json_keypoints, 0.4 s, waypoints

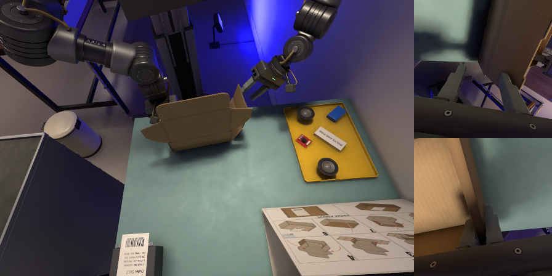R 465 -149 886, 0 0 -100, -14 -99 0, 9. L 508 154 957, -9 -65 -75, -11 -74 66, 52. Base. Camera 944 -91 1522, -49 8 -87, 31 95 -9
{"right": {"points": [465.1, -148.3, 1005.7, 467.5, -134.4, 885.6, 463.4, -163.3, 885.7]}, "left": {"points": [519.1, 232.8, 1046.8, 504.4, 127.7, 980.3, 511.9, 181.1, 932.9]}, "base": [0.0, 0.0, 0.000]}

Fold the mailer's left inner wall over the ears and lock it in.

{"right": {"points": [465.4, -118.3, 1006.2, 466.2, -108.8, 886.2, 464.5, -128.7, 886.3]}, "left": {"points": [493.1, 218.1, 1018.1, 484.1, 105.4, 964.2, 488.2, 153.6, 910.9]}}
